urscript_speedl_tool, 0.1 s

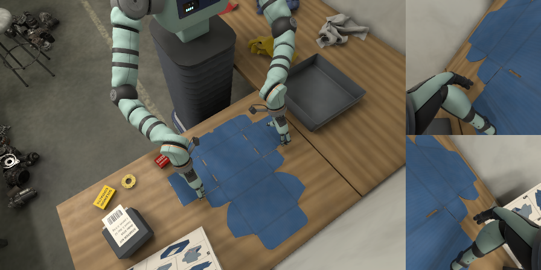R -80 802 210, -11 99 5, 53 10 -84, 81, tips 13 -10 103, 18 89 104, 3 90 105. L 239 818 411, 0 99 13, -53 -11 84, 81, tips 13 10 103, 18 -89 104, 3 -89 105. Base. Camera 1710, -6 89 45, 100 6 0

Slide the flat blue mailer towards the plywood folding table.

speedl(in_tool([-0.002, 0.010, 0.128, 0.00, 0.00, 0.00]), a=5) # right
rq_move(0) # right
set_thumb([0.000, 0.000, 0.000]) # right
set_index([0.000, 0.000, 0.000]) # right
set_middle([0.000, 0.000, 0.000]) # right
speedl(in_tool([0.015, -0.006, 0.087, 0.00, 0.00, 0.00]), a=5) # left
rq_move(0) # left
set_thumb([0.000, 0.000, 0.000]) # left
set_index([0.000, 0.000, 0.000]) # left
set_middle([0.000, 0.000, 0.000]) # left
set_base([0.000, 0.000, 0.00])
